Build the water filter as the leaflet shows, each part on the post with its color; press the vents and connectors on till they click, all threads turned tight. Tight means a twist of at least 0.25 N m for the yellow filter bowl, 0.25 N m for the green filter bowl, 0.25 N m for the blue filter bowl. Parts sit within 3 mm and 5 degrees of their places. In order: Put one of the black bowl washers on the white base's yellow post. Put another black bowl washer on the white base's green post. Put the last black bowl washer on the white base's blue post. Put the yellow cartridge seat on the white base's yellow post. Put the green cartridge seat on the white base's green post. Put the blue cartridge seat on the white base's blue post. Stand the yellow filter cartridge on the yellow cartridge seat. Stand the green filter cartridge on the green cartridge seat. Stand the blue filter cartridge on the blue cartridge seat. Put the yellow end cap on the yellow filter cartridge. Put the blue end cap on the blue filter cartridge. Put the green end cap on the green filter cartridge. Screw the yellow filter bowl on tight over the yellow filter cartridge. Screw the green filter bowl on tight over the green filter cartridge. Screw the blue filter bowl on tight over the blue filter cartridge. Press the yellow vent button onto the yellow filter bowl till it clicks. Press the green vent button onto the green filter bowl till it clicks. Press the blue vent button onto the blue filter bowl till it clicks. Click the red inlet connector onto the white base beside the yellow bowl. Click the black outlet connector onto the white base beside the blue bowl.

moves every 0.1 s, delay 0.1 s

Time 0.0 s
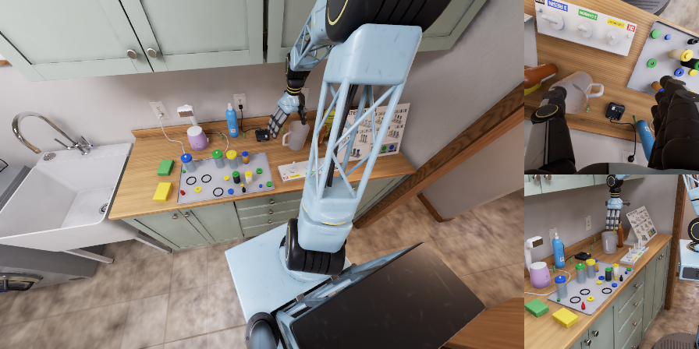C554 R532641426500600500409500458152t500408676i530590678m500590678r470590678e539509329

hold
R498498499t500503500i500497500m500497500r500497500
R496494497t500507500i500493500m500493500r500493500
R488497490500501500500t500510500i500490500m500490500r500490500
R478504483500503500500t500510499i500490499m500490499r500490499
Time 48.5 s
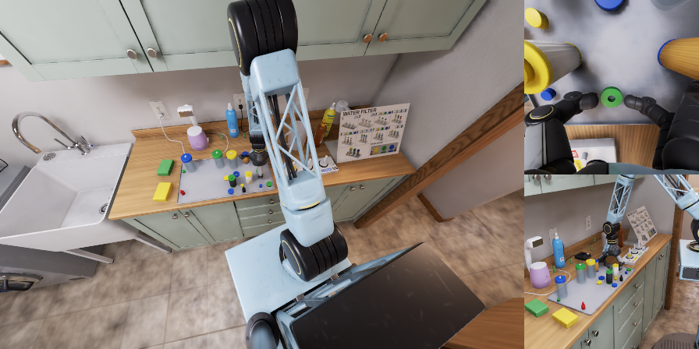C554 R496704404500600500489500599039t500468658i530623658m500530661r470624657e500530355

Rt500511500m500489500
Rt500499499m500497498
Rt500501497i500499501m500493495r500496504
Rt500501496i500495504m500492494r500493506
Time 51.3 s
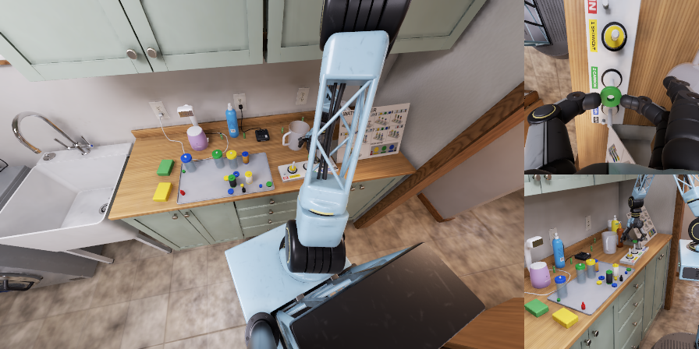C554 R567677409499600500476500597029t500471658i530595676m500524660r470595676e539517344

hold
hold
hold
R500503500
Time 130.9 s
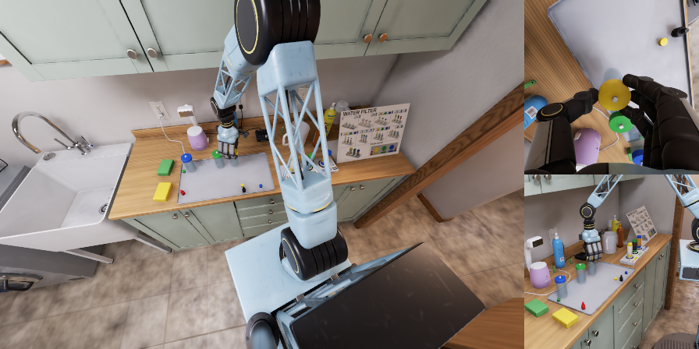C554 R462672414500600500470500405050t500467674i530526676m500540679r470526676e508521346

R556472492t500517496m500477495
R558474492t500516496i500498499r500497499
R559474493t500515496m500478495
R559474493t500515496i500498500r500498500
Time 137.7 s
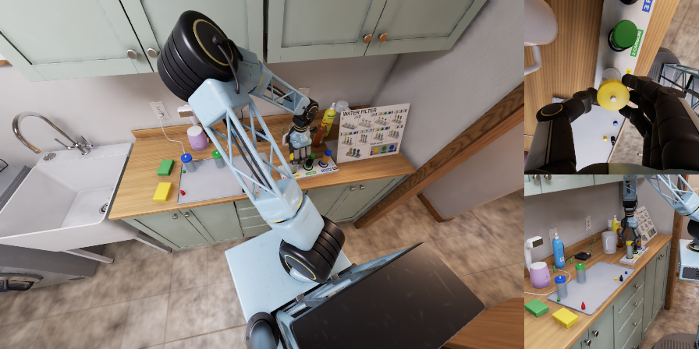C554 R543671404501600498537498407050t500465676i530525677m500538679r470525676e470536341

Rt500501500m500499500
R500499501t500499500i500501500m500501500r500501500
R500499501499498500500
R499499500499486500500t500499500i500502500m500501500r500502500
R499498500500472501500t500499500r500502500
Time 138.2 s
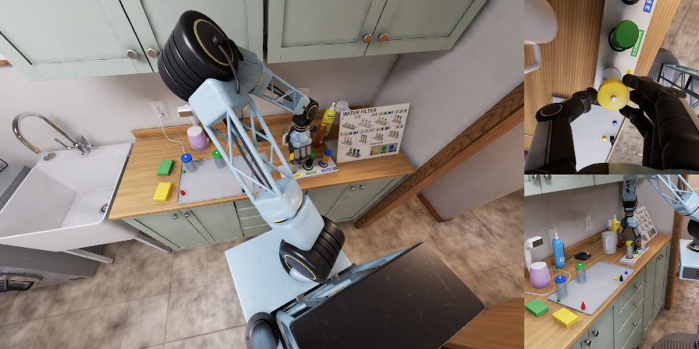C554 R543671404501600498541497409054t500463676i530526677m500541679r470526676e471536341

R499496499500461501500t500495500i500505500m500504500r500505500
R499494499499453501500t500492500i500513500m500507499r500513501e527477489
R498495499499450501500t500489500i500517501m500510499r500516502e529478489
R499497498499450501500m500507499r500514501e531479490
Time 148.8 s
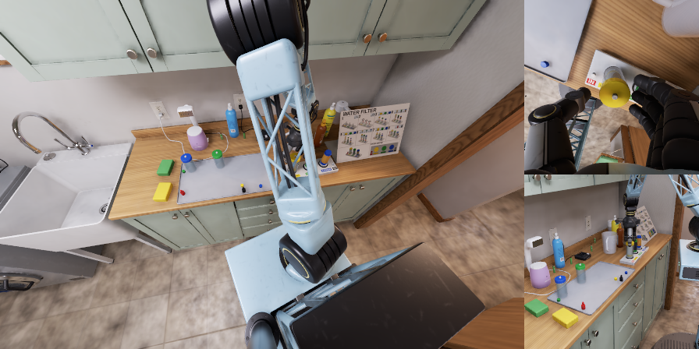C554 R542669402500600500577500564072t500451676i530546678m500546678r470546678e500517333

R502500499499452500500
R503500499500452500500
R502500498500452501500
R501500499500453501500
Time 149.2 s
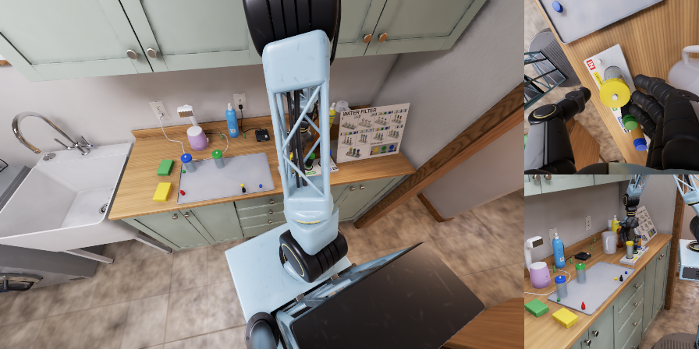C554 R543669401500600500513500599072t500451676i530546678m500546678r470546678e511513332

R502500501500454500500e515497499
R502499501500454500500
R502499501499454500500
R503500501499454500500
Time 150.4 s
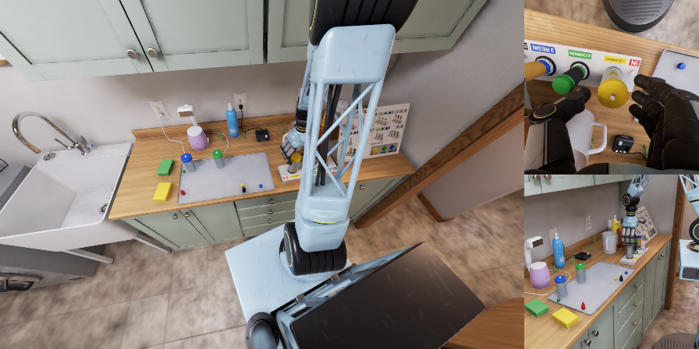C554 R544669403500600500409501459072t500451676i530546678m500546678r470546678e531510331

R498505502499454500500
R498506501500457501500e509502504
R499504501500462501500
R499501500500474500500
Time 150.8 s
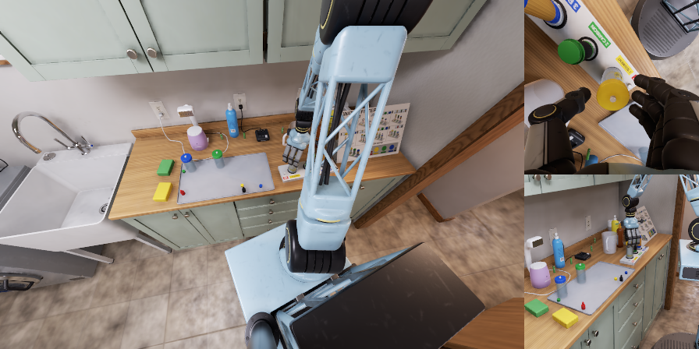C554 R544671403500600500454500411072t500451676i530546678m500546678r470546678e536511333

R500500500500488500500
hold
R500500500
hold
Rt500503500i500497500m500496500r500496500
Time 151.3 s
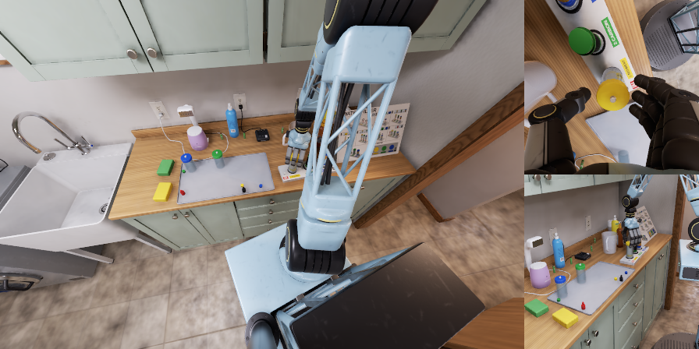C554 R544671404500600500470500404072t500451676i530546678m500546678r470546678e538511333

Rt500507500i500493500m500493500r500493500
Rt500510500i500490500m500490500r500490500
Rt500512500i500489500m500489500r500489500
Rt500512500i500489500m500489500r500489500
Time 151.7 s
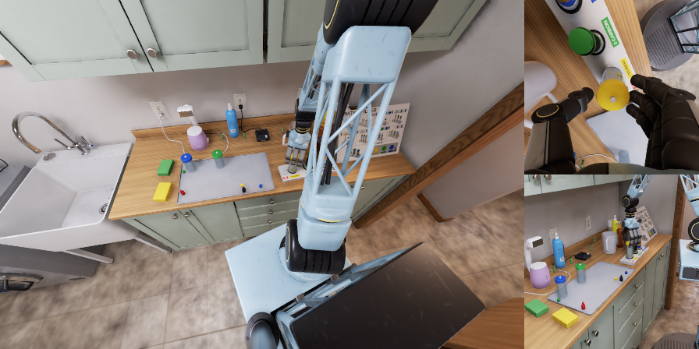C554 R544671404500600500470500405058t500458676i530538678m500539678r470538678e538511333

Rt500503499i500500499m500498499r500500499
R500500501t500508497i500499499m500494498r500499499
Rt500516494i500496498m500489497r500496498
R500500500500508500500t500518494i500493498m500487497r500493498
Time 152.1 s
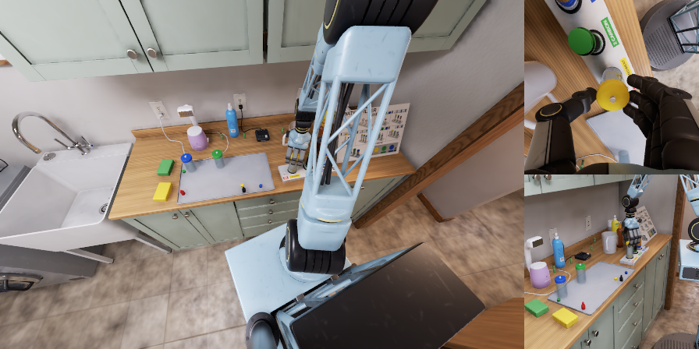C554 R544671404500600500470500405052t500464676i530533677m500539678r470533677e538511333

R501499499500521500500t500520494i500490498m500482496r500490498
R501499498501533500500r500492499
R501499498501542500500t500520495i500495500m500481497
R501499497500547499500t500520494i500496500m500480496
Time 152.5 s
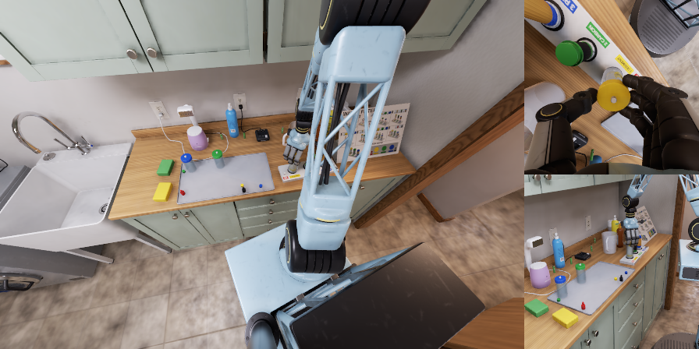C554 R544672403499600500438500422050t500466675i530526676m500539678r470525676e536511333

R501499497500548499500
R500499496500548499500m500479496
R500499496500548500500
R500500496500548499500e482500499
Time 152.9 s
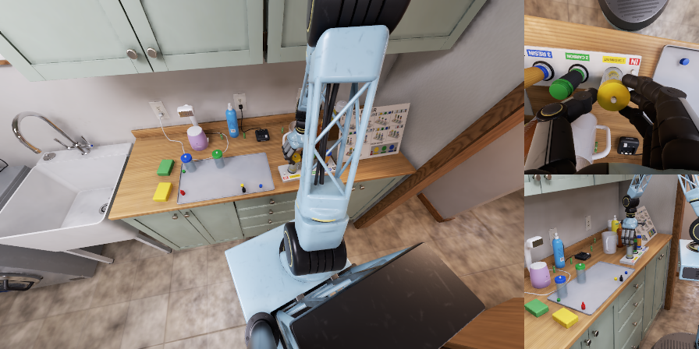C554 R544672403500600500402499482050t500466675i530525676m500539678r470524676e531511334

R499499496500548499500e480501499
R498499496500548499500e481501499
R498500496500549499500t500519495m500480496e481501499
R498499496500548499500e481502500
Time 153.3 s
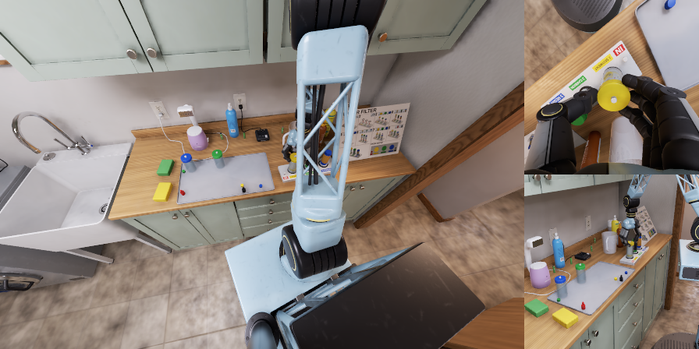C554 R544672402499600500415499552050t500466675i530525676m500539679r470525676e524512334

R497499496500548499500e480502500
R497500497499548499500t500517495e479503500
R497500497499548500500t500516495i500497499m500480496r500497499
R496499498500548500500t500515496
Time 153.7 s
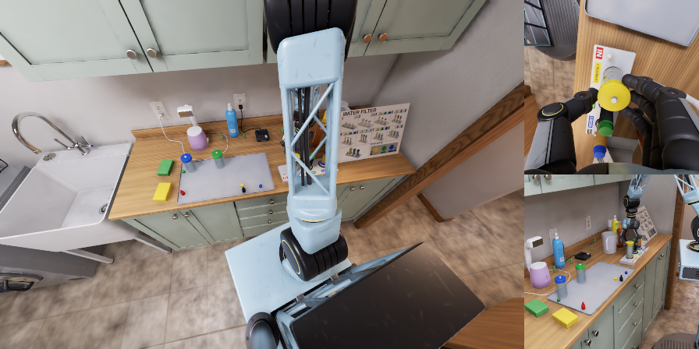C554 R543672402500600500471499596050t500467675i530525676m500540679r470525676e516513334

R496499498500548500500r500497499e474506502
R496500499499548500500i500497499m500480496e472508504
R496500500499549500500t500514496
R496499500499550500500
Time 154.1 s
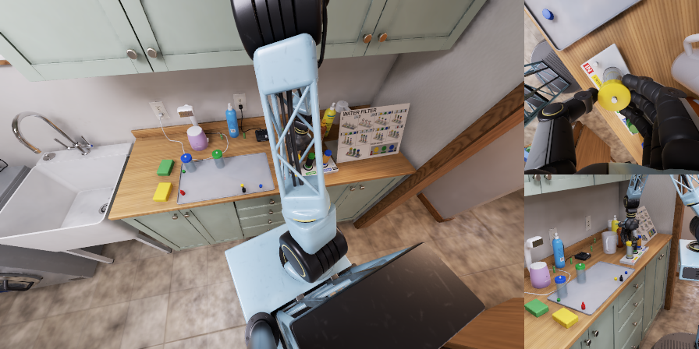C554 R543672402500600501543500590050t500467675i530526676m500540679r470525676e507515335

R497499500500550500500r500497499
R497499501500550500500t500513496
R497499501500551500500e467515506
R498499502500551500500
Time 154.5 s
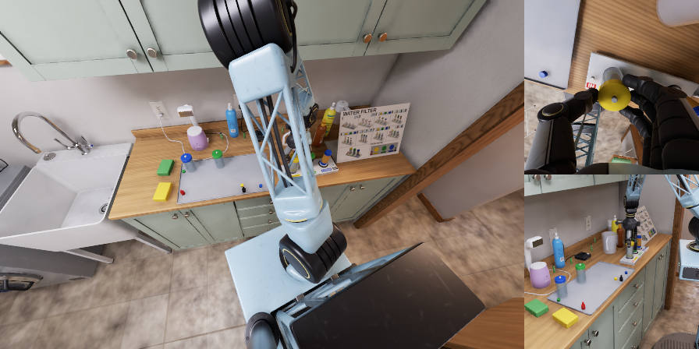C554 R542672403500600501593500536050t500467675i530526676m500540679r470525676e496520336

R498499502500549500500
R499499502500548501500
R499499502500545501500e472520506
R499499501500539500500
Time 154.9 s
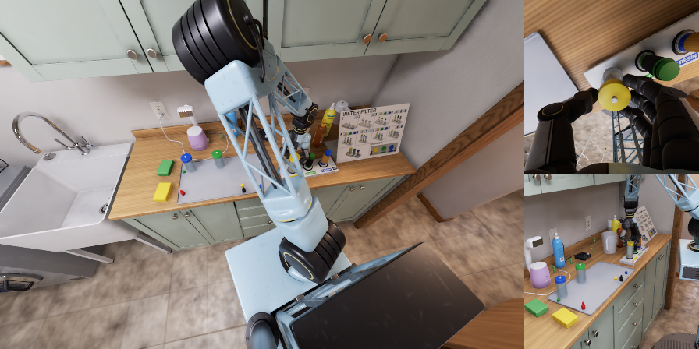C554 R542672403500600500593500464050t500467675i530526676m500540679r470526676e482527339

R499499501500527500500
R499499500500513500500
hold
hold
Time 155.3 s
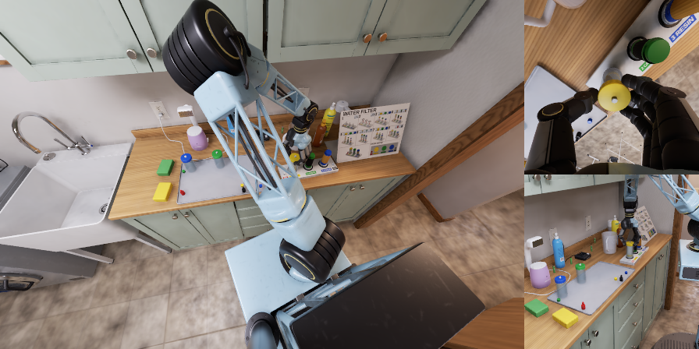C554 R542672404501600500578499438050t500467675i530524676m500540679r470527677e475533340

Rt500510498i500499500m500485497
Rt500503500m500495500r500499500
Rt500499500i500501500m500501500r500501500
hold
R499499499t500499500i500501500r500501500
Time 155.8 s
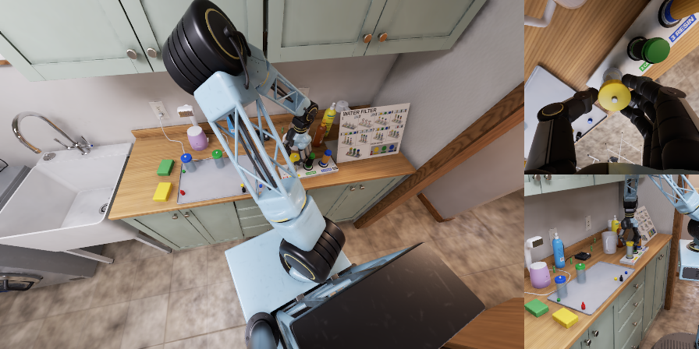C554 R542672404500600500578500437053t500466676i530525677m500542680r470528677e475533340

Ri500501500m500500499r500501500
Rt500497500i500503500m500502500r500503500
Rt500492499i500511500m500506499r500509500
Rt500489500i500518501m500508499r500513501
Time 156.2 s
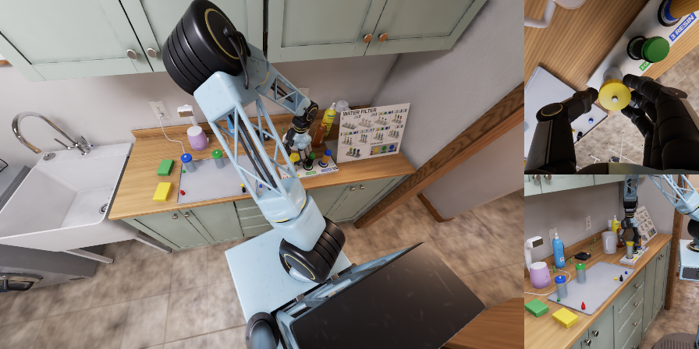C554 R542672404500600500577500436056t500464676i530528677m500543679r470530677e475533340

Rt500488500i500521501m500509499r500515501
Rt500489501m500508500r500513501
Rt500493500i500507500m500504500
Ri500502500m500501500
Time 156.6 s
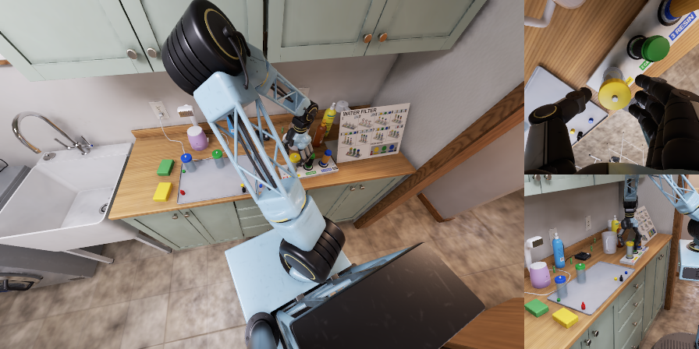C554 R542672404500600500577500436079t500451676i530549678m500553678r470546678e475533340

Rt500498500m500499500r500502500
Rm500498500
Rm500497500
R500499500m500497500
Rm500497500
R500497500
R498488500500499500500
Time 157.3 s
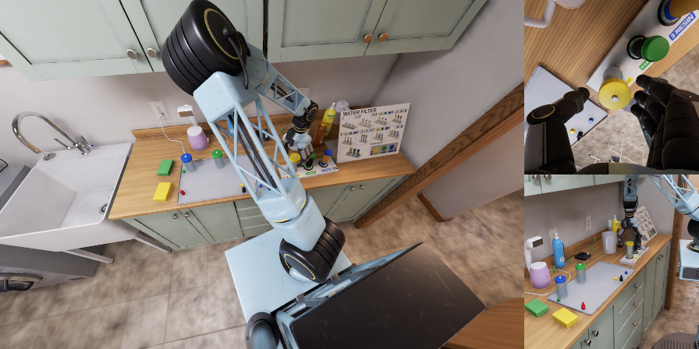C554 R542672404500600500577500436079t500449676i530549678m500551678r470549678e475533340

R493478501500495500500
R479468501500483500500
R465462502500471500500
R454464502500461500500e508474455
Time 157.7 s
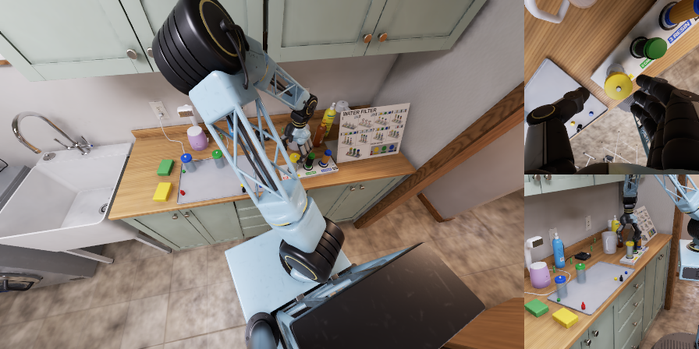C554 R538663404500600500584500446078t500449676i530549678m500550678r470549678e475527332

R448471502499456500500e511477460
R445480504499454500500e514482469
R445487504499453501500e514486479
R447493505499453501500
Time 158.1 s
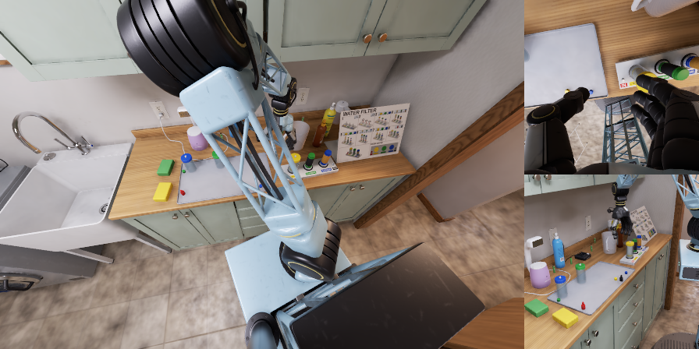C554 R516650405501600500600499507078t500449676i530549678m500550678r470549678e480517314

R448498506499453501500
R449502507500453501500
R449504506500454501500e501501503
R449507506500454501500e496504506
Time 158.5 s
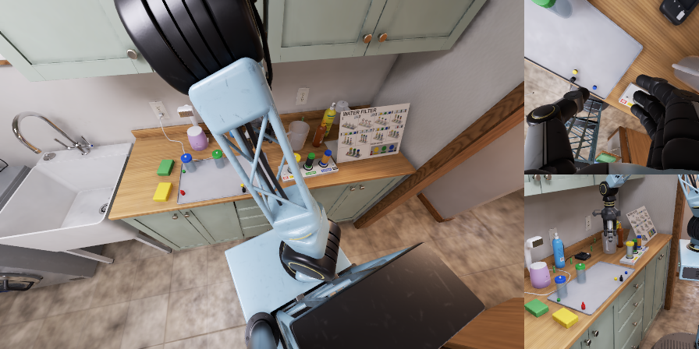C554 R493648407501600500570500572078t500449676i530549678m500550678r470549678e484514311

R448509507500453501500
R449511508500453500500
R447513507499454500500
R444516507499455501500
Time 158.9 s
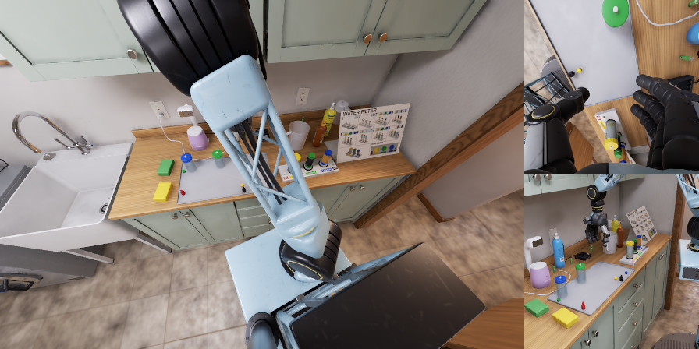C554 R470652410501600500505500600078t500449676i530549678m500550678r470549678e481517315

R444520508500456501500e483516518
R448524508500461501500e480519518
R453527506500468501500e481520519
R471527504500481501500e486516516
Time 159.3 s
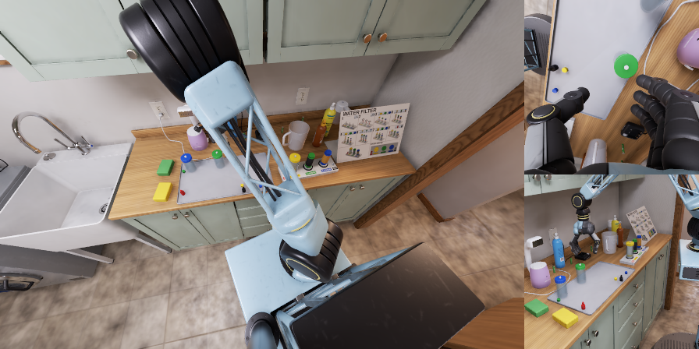C554 R446660412501600500443501582078t500449676i530549678m500550678r470549678e474524323

R489523502500493501500e491511511
R498514500
hold
R501500501
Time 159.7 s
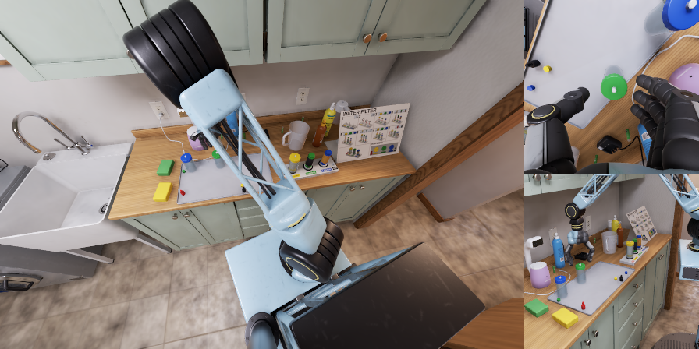C554 R437669413501600499429501570078t500449676i530549678m500550678r470549678e469530328

hold
hold
hold
R501511500
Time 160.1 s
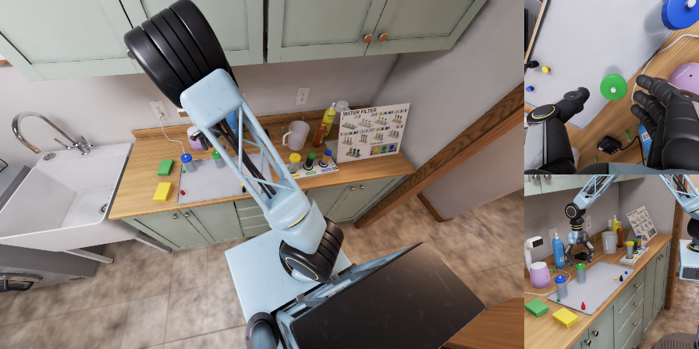C554 R438669414500600500429500571078t500449676i530549678m500550678r470549678e469530328

R501521501
R500522501
R500515500
R501507499
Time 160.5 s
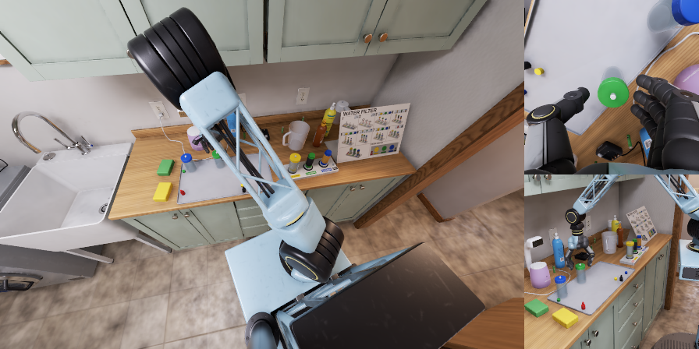C554 R438677414500600500429501571078t500449676i530549678m500550678r470549678e467533331

hold
R500500500
hold
Rt500502500i500498501m500498500r500498500
Rt500505500i500495501m500495500r500495500
R500500500t500509500i500491500m500492500r500491500
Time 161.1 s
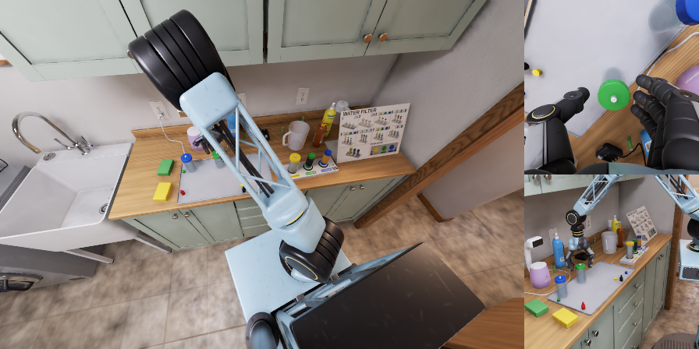C554 R438678414500600500429500571077t500449676i530549678m500549678r470548678e467533332

Rt500511500i500489500m500489500r500489500
Rt500512500i500488500m500488500r500489500
Rt500512500i500489500m500488500r500489500
R500500500t500501499i500501499m500500499r500500499
